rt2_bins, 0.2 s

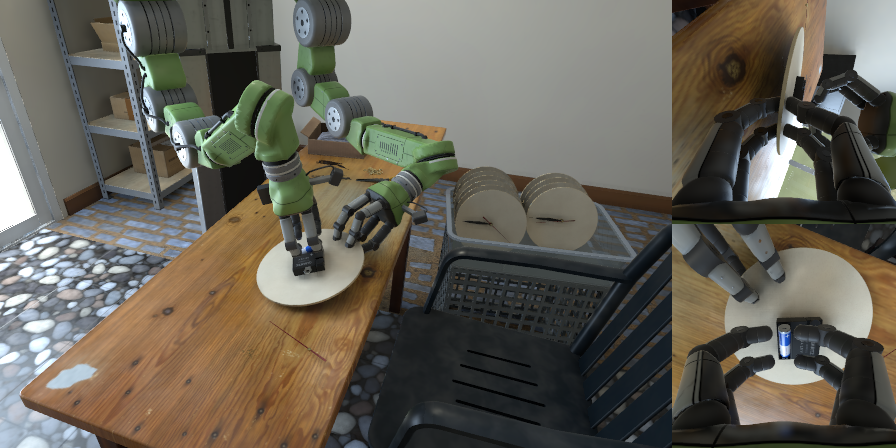R 551 -39 61, 3 26 -97, 92 -38 -8, 20, tips 18 -18 130, 18 18 131, -18 19 130, -18 -18 131. L 555 33 49, 16 -88 -45, 8 -44 89, 0, tips 19 7 142, 18 -7 143, -18 -8 145, -18 5 145. Camera 1157 -289 489, -77 39 -51, 44 90 2

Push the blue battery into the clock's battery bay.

0 129 131 131 128 128 128 214 128 128 128 128 128 128 128 128 128 128 128 128 128 128 128 128 128 128 255 128 128 128 128 128 128 128 128 128 128 128 128
